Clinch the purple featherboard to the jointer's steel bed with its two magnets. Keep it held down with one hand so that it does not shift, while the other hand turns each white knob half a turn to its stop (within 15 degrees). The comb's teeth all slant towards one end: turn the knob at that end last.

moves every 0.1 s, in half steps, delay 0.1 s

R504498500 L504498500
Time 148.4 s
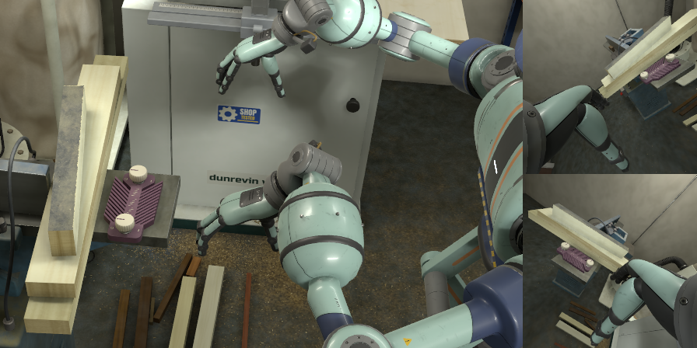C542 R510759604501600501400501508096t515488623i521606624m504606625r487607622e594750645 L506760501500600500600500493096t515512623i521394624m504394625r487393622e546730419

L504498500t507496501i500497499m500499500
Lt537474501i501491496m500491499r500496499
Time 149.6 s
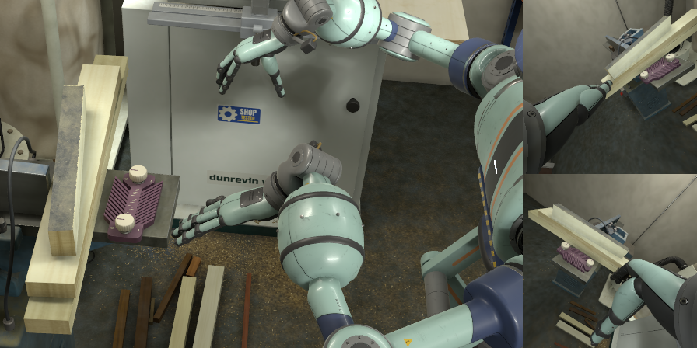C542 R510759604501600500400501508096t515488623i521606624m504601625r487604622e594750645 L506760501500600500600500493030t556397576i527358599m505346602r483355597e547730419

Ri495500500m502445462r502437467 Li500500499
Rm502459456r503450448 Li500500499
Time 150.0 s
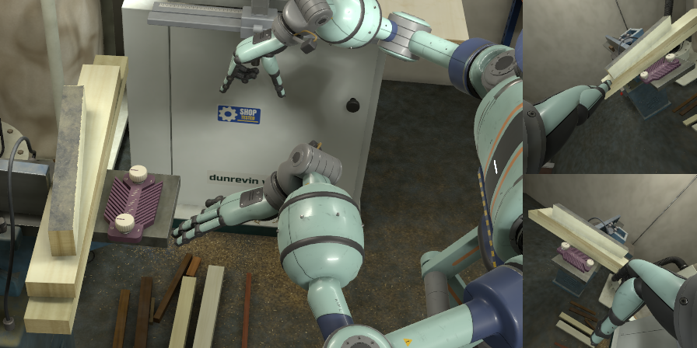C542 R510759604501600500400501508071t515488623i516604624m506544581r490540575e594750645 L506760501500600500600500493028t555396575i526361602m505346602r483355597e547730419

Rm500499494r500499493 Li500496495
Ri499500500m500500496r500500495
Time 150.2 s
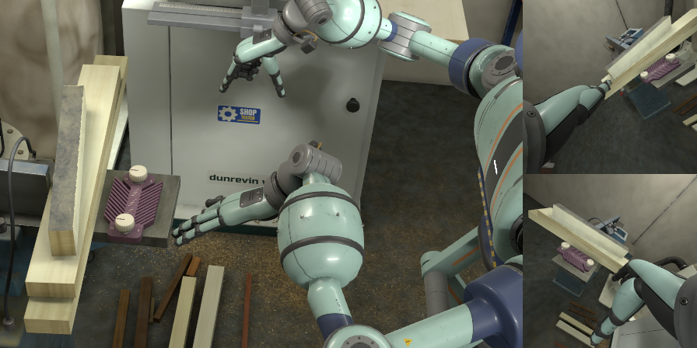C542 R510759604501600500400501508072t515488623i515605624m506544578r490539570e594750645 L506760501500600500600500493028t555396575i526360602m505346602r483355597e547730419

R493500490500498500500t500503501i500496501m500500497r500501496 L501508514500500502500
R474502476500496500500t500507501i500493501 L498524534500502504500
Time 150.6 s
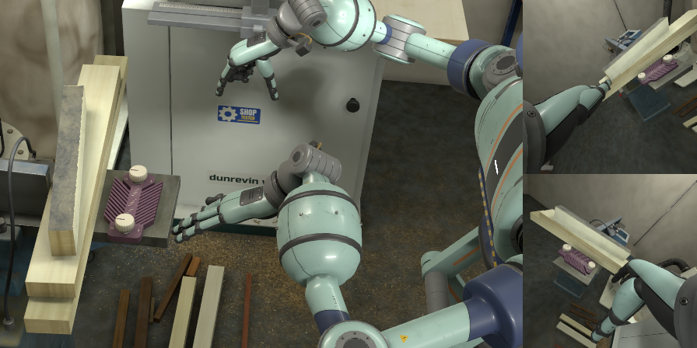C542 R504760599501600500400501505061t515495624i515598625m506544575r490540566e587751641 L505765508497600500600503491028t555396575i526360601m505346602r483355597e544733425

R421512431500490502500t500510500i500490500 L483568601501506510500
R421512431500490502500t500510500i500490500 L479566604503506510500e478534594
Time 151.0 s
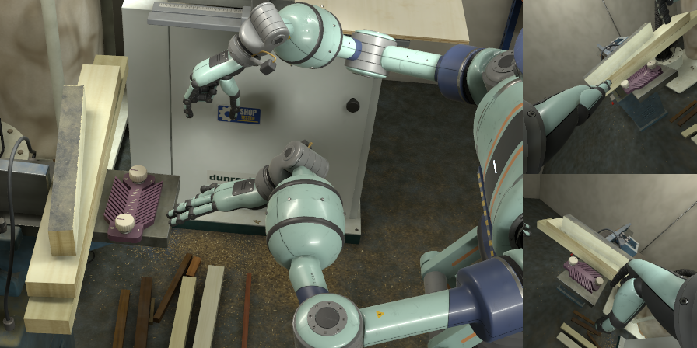C542 R486763584501600501400501497042t515508624i515585625m506544575r490540566e572752627 L500780531491600501599509487028t555396575i527360601m505346602r483355597e540741444

R423524429500488502500t500505500i500495500e434502410 L469560604503506512500
R423528429498488502500t500504500i500497500 L460560601503506512500
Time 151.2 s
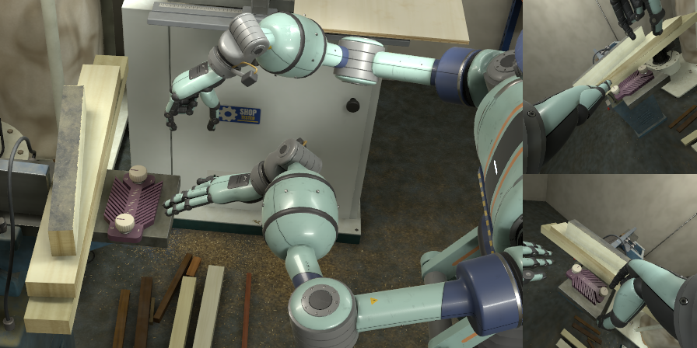C542 R477766577501600501400501492037t515511624i515582625m506544575r490540566e565752619 L496787542487599502598513485028t555396575i526360601m505346602r483355597e540744454

R425536429498490502500t500507500i500492500m500500499r500500499 L450560597503506512500
R429540432500490502500t500499500i500499500r500499500e453478419 L444560590503506510500e515524605
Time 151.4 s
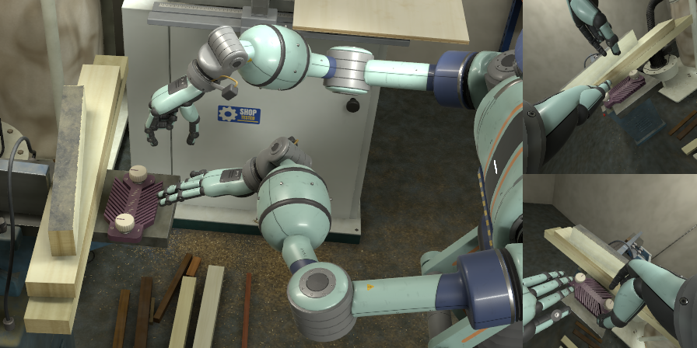C542 R468770569501600500401501488032t515514624i515578625m506544574r490540566e560751611 L491794553483599503597517483028t555396575i526360601m505346602r483355597e541748465

R436550436500488502500t500499500i500499500r500500501e457478417 L439556576501506510500e521518601
R440558444498490504500t500499500i500503500r500500501 L438550556503506510500e524518591
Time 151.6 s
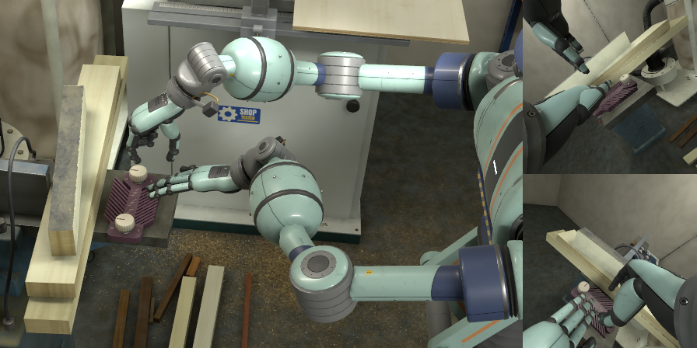C542 R460775562501600501401502483032t515513624i515578625m506544574r490540566e555749604 L484800563481598503596520480028t555396575i526360601m505346602r483355597e543749476

R453566449498490502500m500500501 L450540533503504508500
R467568460500490502500e477492423 L465524512502502506500
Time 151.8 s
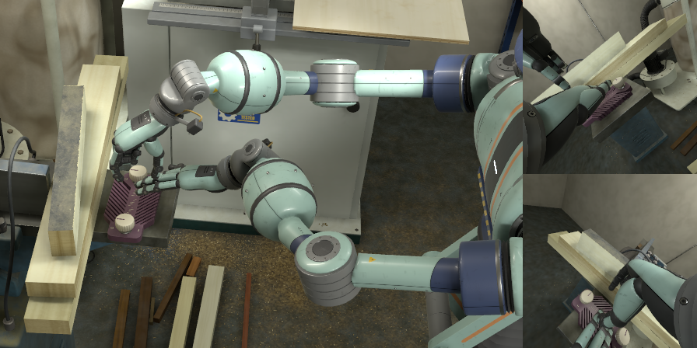C542 R454782557501600500402501480033t515514624i515579625m506544574r490540566e553749596 L478805567478598504595522479028t555396575i526360601m505346602r483355597e545751482

R482558473500494502500e482486443 L482512503
R493536488498496502500 L496502498
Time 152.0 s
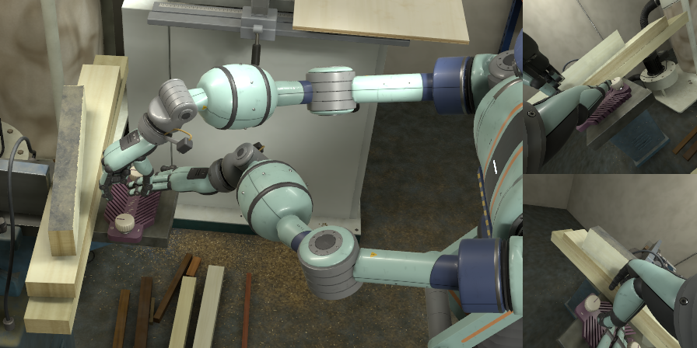C542 R451789553501600501403501477033t515514624i515579625m506544575r490540566e551748593 L475807568477597505595523479028t555396575i526360601m505346602r483355597e546751484

R502518496 L504498500500500502500
L504496498
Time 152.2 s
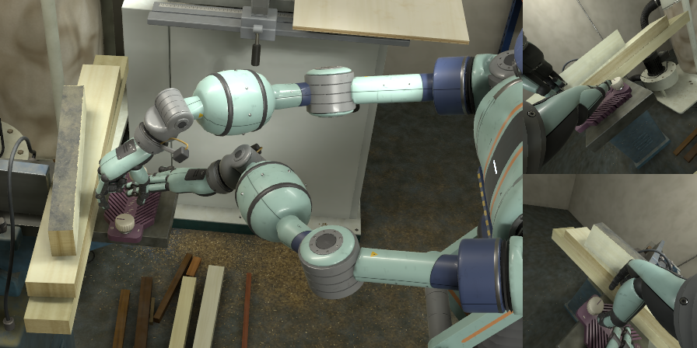C542 R450792553501600500403501476033t515514624i515579625m506544575r490540566e551748592 L475807568477597505595524479028t555396575i526360601m505346602r483355597e546751484

hold
hold
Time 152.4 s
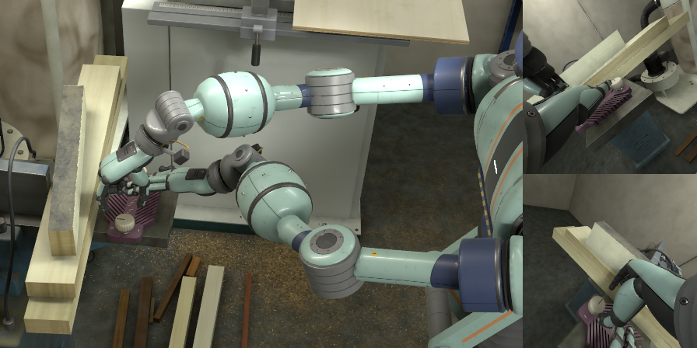C542 R450792553500600500403500476033t515514624i515579625m506544575r490540566e551749592 L475807568476597505595524479028t555396575i526360601m505346602r483355597e546751484

hold
hold
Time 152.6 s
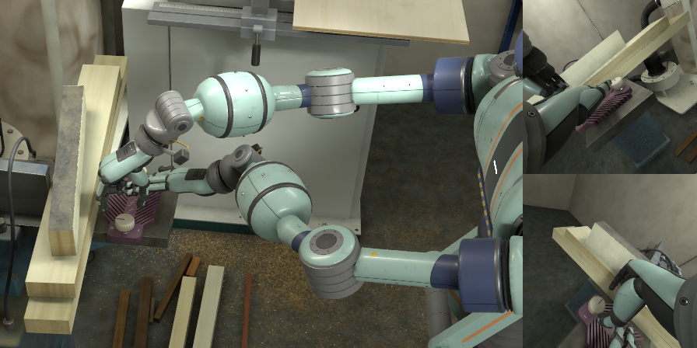C542 R450792553500600500403500476033t515514624i515579625m506544575r490540566e551749592 L475807568476597505595524479028t555396575i526360601m505346602r483355597e546751484

hold
R508494499 L508496497
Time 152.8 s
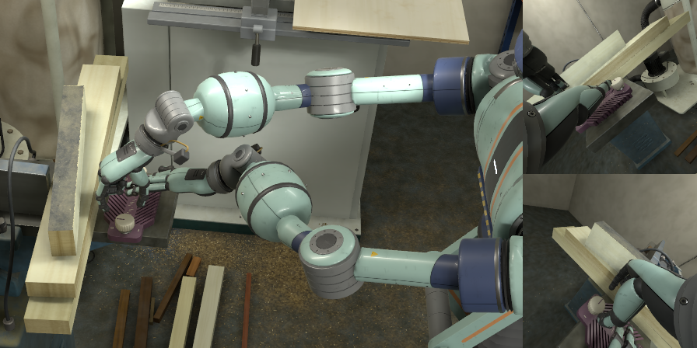C542 R450792553500600500403500476033t515514624i515579625m506544575r490540566e551749592 L475807568476597505595524479028t555396575i526360601m505346602r483355597e546751484

hold
L506496498
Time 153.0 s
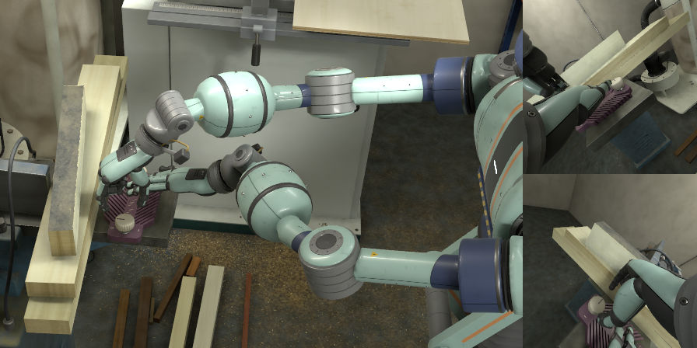C542 R450792553500600500403500476033t515514624i515579625m506544575r490540566e551749592 L475807568476597505595524479028t555396575i526360601m505346602r483355597e546751484

hold
hold
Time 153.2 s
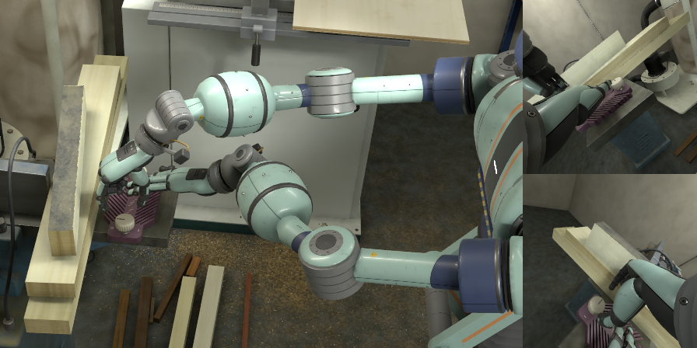C542 R450792553500600500403500476033t515514624i515579625m506544575r490540566e551749592 L475807568476597505595524479028t555396575i526360601m505346602r483355597e546751484

R510502499 L506512494500502500500
R512508499e493492478 L507524490
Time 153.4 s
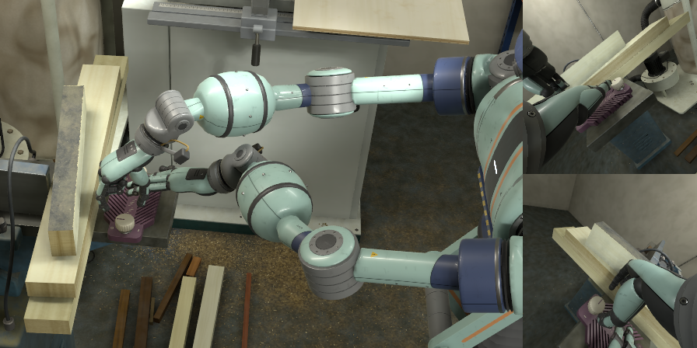C542 R451792553500600500403500476033t515514624i515579625m506544575r490540566e551749592 L475808568477597505595524478028t555396575i526360601m505346602r483355597e546752484

R512514499e493490480 L509532487500502500500
R510516499e492494476 L507530490500502500500
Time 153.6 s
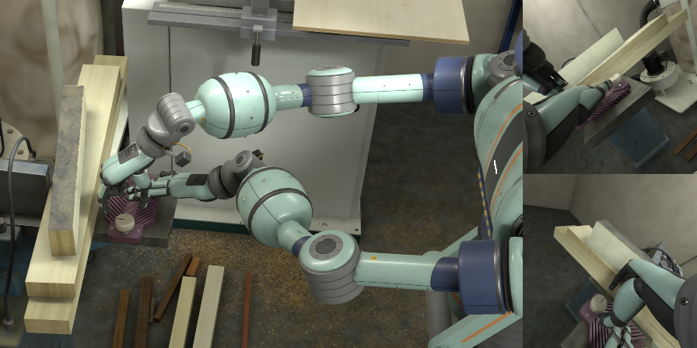C542 R451794552500600500403500476033t515514624i515579625m506544575r490540566e552748593 L476811566477597505594524478028t555396575i526360601m505346602r483355597e546754483

R510522499 L506530494500502500500
R508524499 L506528496
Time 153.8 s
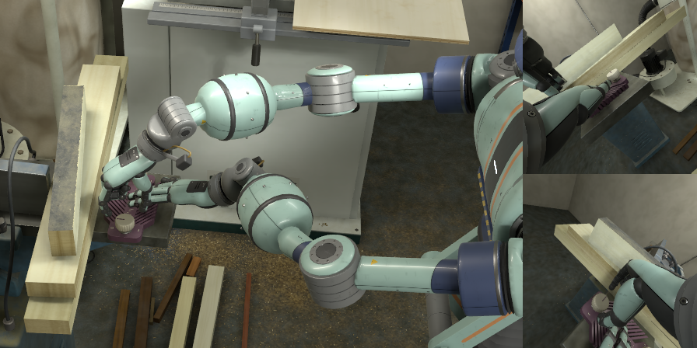C542 R451797552500600500403500476033t515514624i515579625m506544575r490540566e552749594 L476815566477597506594524477028t555396575i526360601m505346602r483355597e547756482

R508520499 L506526498
R508516499 L506528498
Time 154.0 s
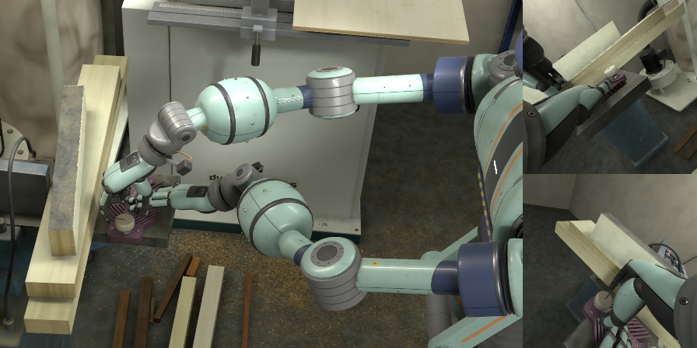C542 R452799552500600500403500476033t515514624i515579625m506544575r490540566e552750593 L476817566476597506594525477030t555396575i526357598m504345600r482355597e547757483

R506512500 L506528498i501499498m500502502
R504508500 L504528498m500503504
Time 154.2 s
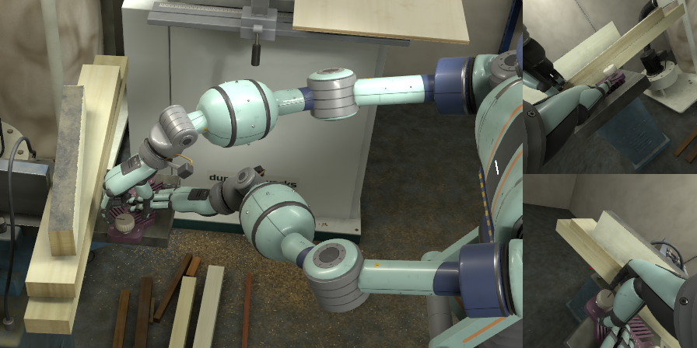C542 R452800552500600500403500476033t515514624i515579625m506544575r490540566e552751593 L476818566473596507593527477032t555396575i526355595m504343598r482353595e548758483

L504526496i501504503m500504505
R504502502 Li502504504r500503504
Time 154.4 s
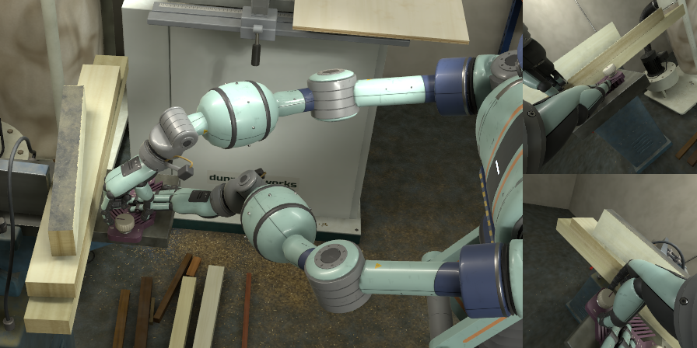C542 R452801552500600500403500476033t515514624i515579625m506544575r490540566e552751593 L476819566472596507593529477033t555396575i526354594m504342597r482352594e548759483

Li502504504m501506507r500504505
Li502505504m501506507
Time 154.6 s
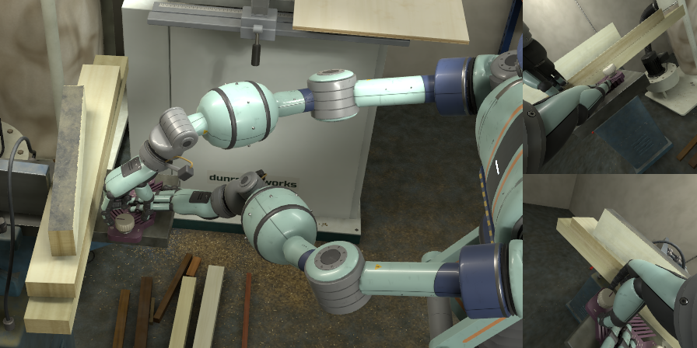C542 R452801552500600500403500476033t515514624i515579625m506544575r490540566e552751593 L476819566471595508593530477033t555396575i526354594m504343597r482352594e548759483

Li502505504m501507508
Li503505503r500504505
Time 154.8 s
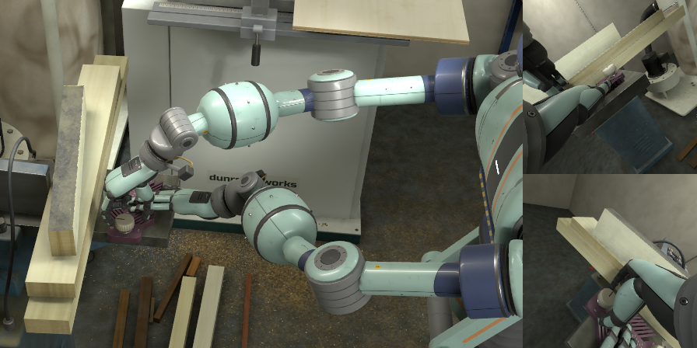C542 R452801552500600500403500476033t515514624i515579625m506544575r490540566e552751593 L476819566471595508593530477032t555396575i526355595m504343598r482353595e548759483

R502500502 Li503504502m501507508r500505505
R500502502 Li503502500m500508509r500505506
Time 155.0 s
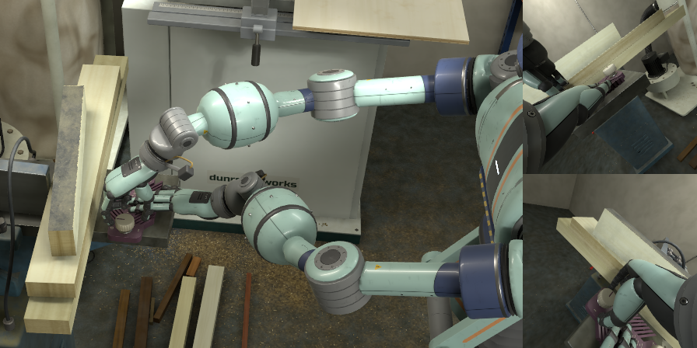C542 R452801552500600500403500476033t515514624i515579625m506544575r490540566e552751593 L475819566471595507593530477033t555396575i527355593m505343597r482352594e548759483

Li503500498r500506507
Li502502501r500507508
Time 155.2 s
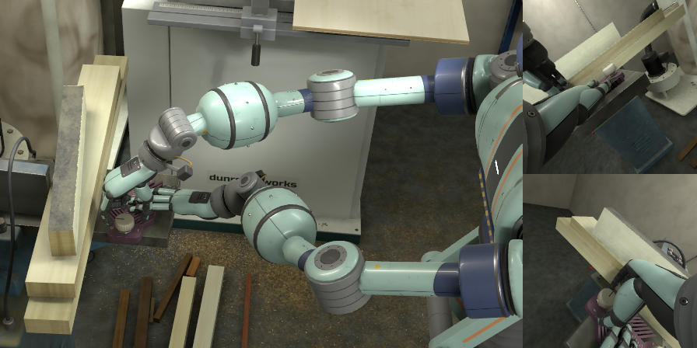C542 R452801552500600500403500476033t515514624i515579625m506544575r490540566e552751592 L475819566471595507593530477033t555396575i528354592m504343597r482352594e549759483

Li501502502m500509511
Li500502503r500509509
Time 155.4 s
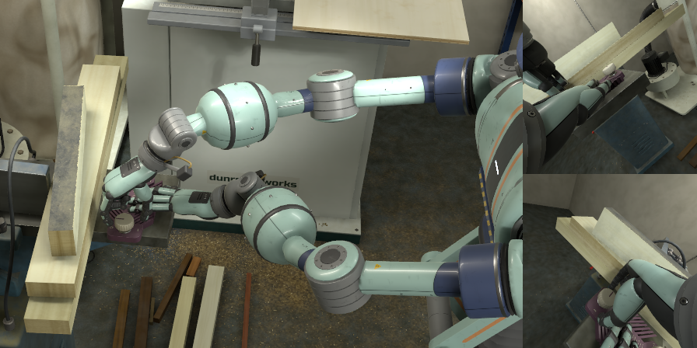C542 R452801552500600500403500476033t515514624i515579625m506544575r490540566e552751592 L475819566471596507593530477033t555396575i529355592m504342596r482352594e549759483

Li499502504m500511512r500510510
R504500500e488482473 Li499503504m500512514
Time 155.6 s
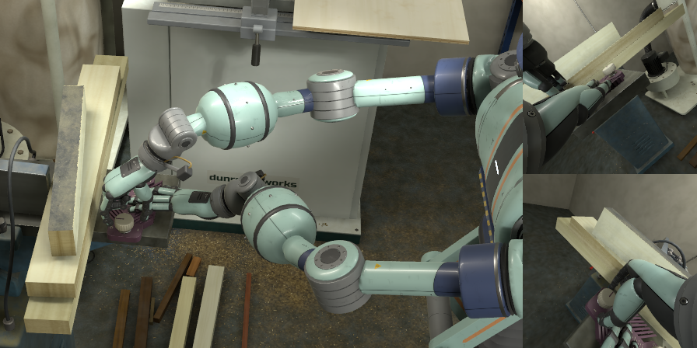C542 R452801552500600500403500476033t515514624i515579625m506544575r490540566e552751592 L475819566471596507593530477033t555396575i529355592m504343597r482353594e548759483

Re486472477 L508518495i499503504m500513514r500508509
Re486470477 Li499503504m501514514r500509509
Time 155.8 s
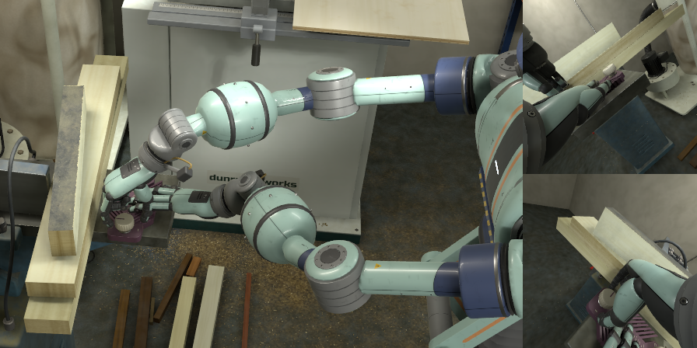C542 R452802552500600500403500476033t515514624i515579625m506544575r490540566e552748593 L475819566471595507593530477032t555396575i528355593m504343598r482354595e548759483

Re488472477 Li498503504m501514515r501509509
Re490476475 Li498503505m501515515r501509510
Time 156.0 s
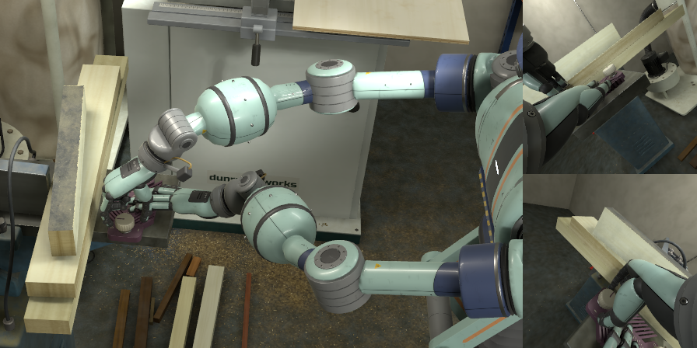C542 R452802552500600500403500476033t515514624i515579625m506544575r490540566e551745594 L475819566471595507592530477031t555396575i528356594m504344599r482354596e548759483

Re488478471 Li498503505m501515515r501509510
R506498500e488478471 Lm501516516
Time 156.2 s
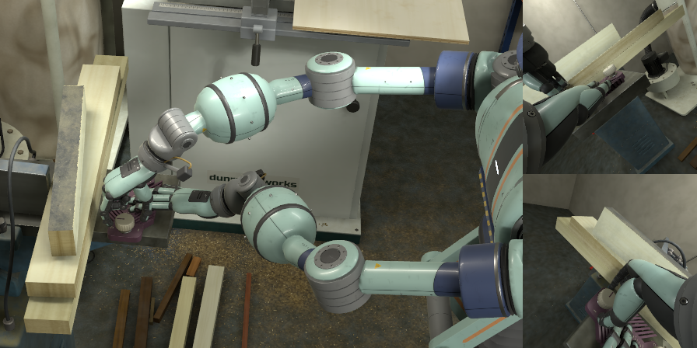C542 R451801552500600500403500476033t515514624i515579625m506544575r490540566e550742595 L475818566471595507592530477031t555396575i527356595m504345600r482355597e548759483

Re490480471 Li498504505
Rt500503500i500497500
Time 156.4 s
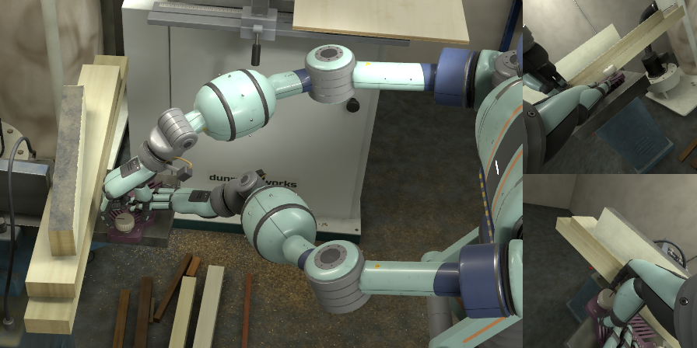C542 R452801552500600500403500476033t515514624i515579625m506544575r490540566e550738595 L475818566470595507592530477031t555396575i527356596m504345600r482355597e548759483

R502498502t500505500i500495500e490496463 Lm501516516r501509509
Rt500505500e492500462 Lm502516515
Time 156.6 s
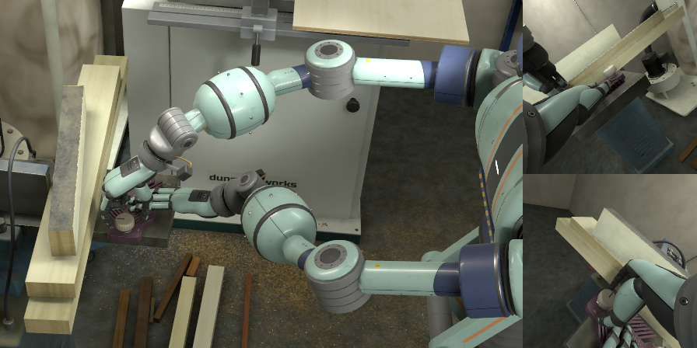C542 R451802552500600500403500476029t515516624i515577625m506544575r490540566e550737595 L475818566470595507592531477031t555396575i527356596m504345601r482355597e548759483

Rt500504500i500495500
Rt500504500i500496500
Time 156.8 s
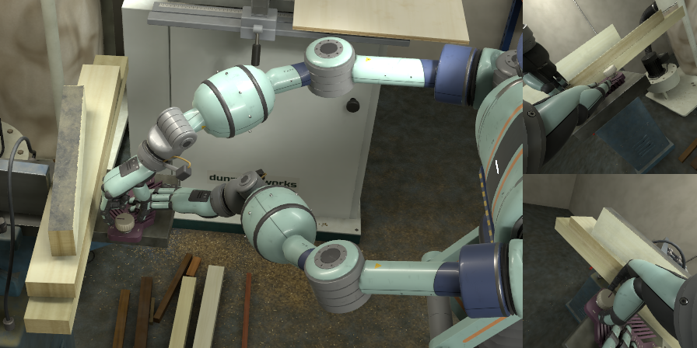C542 R451801552500600500403500476025t515519624i515574625m506544575r490540566e549736595 L475818566470595507592531477030t555396575i527357597m504346601r482356598e548759483

R506502500t500504500i500496500 Lm502516515
Rt500504500i500501500 Lr502508508
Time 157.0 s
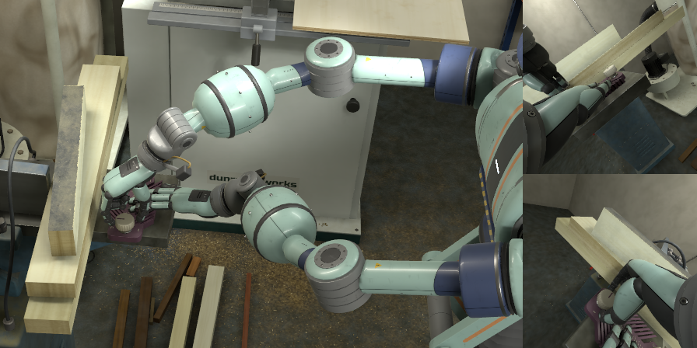C542 R451801552500600500403500476022t515521624i515573625m506544575r490540566e549736594 L475818566470595507592531477030t555396575i527357597m504346601r482356598e548759483

Rt500504500 Lm502517515
Rt500504500 Li498503504
